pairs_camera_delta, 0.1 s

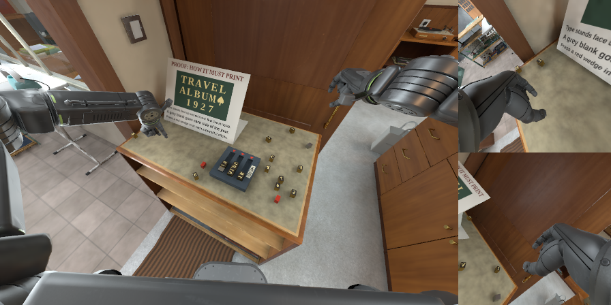R 289 -157 428, 2 21 98, 4 -98 21, 19, tips 12 17 104, 12 61 105, 6 36 63, -9 34 55, -18 32 50. L -286 -75 650, 23 57 79, 85 27 -45, 19, tips 13 -18 104, 13 -61 105, 5 -36 62, -8 -33 55, -18 -32 50. Base. Camera 539, 0 -65 -76

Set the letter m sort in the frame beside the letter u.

R: position x=+0 y=+0 z=+0 thumb thumb_x=+0 thumb_y=+0 thumb_z=+0 index index_x=+0 index_y=+0 index_z=+0 middle middle_x=+0 middle_y=+0 middle_z=+0 little little_x=+0 little_y=+0 little_z=+0 | L: position x=-68 y=-8 z=+17 rotation rx=+2.4 ry=-1.8 rz=+0.2 grip=+1 thumb thumb_x=+0 thumb_y=+0 thumb_z=+0 index index_x=+0 index_y=+0 index_z=+0 middle middle_x=+0 middle_y=+0 middle_z=+0 ring ring_x=+0 ring_y=-1 ring_z=-1 little little_x=+0 little_y=+0 little_z=+0 | base forward=+0 left=+0 turn_left=+0.0
